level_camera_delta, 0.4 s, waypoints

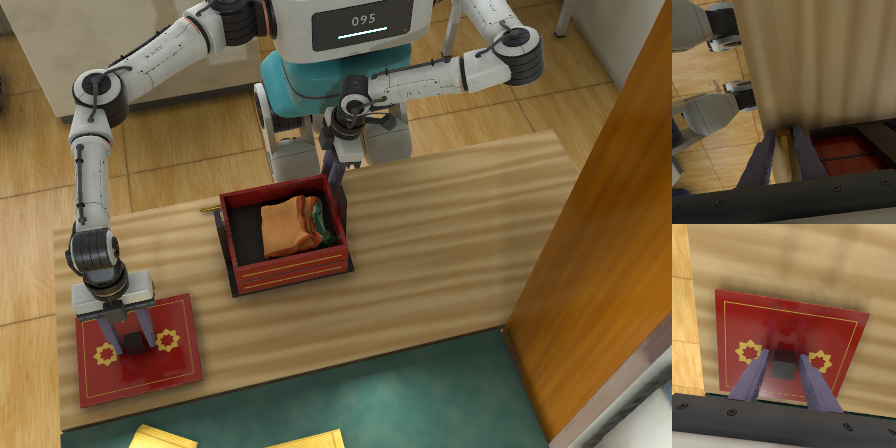R -366 1194 522, 4 98 -17, 97 0 25, 48. L -9 1210 906, -20 98 -5, 25 0 -97, 31. Base. Camera 1227, 0 84 55, 100 -1 0

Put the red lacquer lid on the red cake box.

R500499500500500500460 L500500500500500500469 B500500500
